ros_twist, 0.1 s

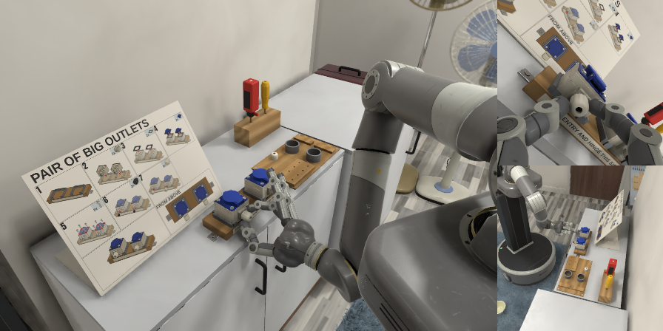R 515 180 51, 87 49 0, 33 -59 73, 22, tips 0 -25 176, 30 124 157, 0 20 179, -30 125 157. Base. Camera -88 411 674, 76 -29 -58, -36 -93 -1

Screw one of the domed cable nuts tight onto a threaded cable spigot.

twist: {linear: {x: -0.008, y: 0.011, z: 0.000}, angular: {x: 1.64, y: 0.66, z: -0.34}}
gripper: {position: 0.007}
thumb: {thumb_x: 0.000, thumb_y: 0.000, thumb_z: 0.000}
index: {index_x: 0.000, index_y: 0.000, index_z: 0.000}
middle: {middle_x: 0.000, middle_y: 0.000, middle_z: 0.000}
ring: {ring_x: 0.000, ring_y: 0.000, ring_z: 0.000}
cmd_vel: {linear: {x: 0.000, y: 0.000}, angular: {z: 0.00}}
